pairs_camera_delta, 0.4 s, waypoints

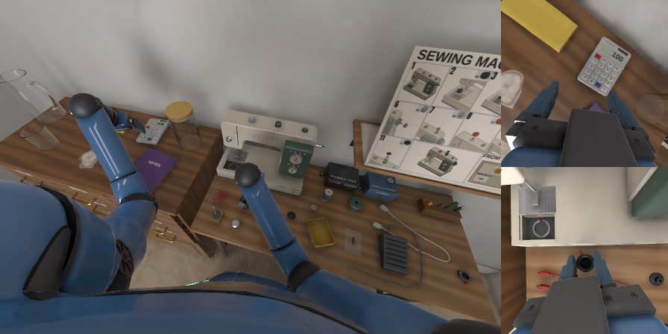R 6 56 775, 6 14 99, 99 11 -8, 33. L -480 -142 755, -10 11 99, 98 -17 12, 94. Base. Camera 757, 0 -59 -81

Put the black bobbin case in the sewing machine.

R: position x=-66 y=-61 z=+34 rotation rx=-0.2 ry=+9.8 rz=+13.9 grip=-3 | L: position x=+0 y=+0 z=+0 | base forward=+0 left=+0 turn_left=+0.0
